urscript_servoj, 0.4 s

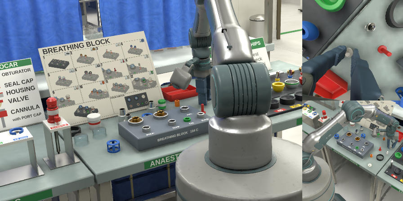R joints 18 55 76 -2 46 -53, 671 -212 16, 2 -3 -100, -59 81 -4, 19. Torso joints 160. Base. Camera -941 559 673, 89 -31 -34, -35 -93 -6
servoj([0.3107, 0.9634, 1.3303, -0.0330, 0.8109, -0.9203])
rq_move(202)
set_torso([0.160])
set_base([0.000, 0.000, 0.0000])

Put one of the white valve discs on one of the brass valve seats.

servoj([0.2644, 0.8171, 1.4862, -0.0362, 0.8031, -0.8716])
rq_move(219)
